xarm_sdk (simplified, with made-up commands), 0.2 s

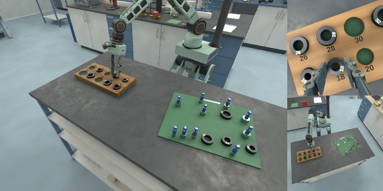R 642 -214 71, 26 1 -97, 7 -100 1, 39. Base. Camera 1169 498 617, -57 -50 -65, -66 75 -1
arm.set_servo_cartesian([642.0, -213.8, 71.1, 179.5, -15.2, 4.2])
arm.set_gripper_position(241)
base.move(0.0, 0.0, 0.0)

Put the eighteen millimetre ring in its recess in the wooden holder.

arm.set_servo_cartesian([637.5, -214.4, 61.1, 179.5, -15.2, 4.2])
arm.set_gripper_position(180)
